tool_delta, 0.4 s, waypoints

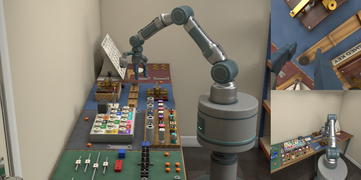R 7 777 2562, 0 100 0, -84 0 -54, 56. Base. Camera 1626, 0 32 95, 100 1 0

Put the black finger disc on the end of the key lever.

R418497520500499509503 B500500499
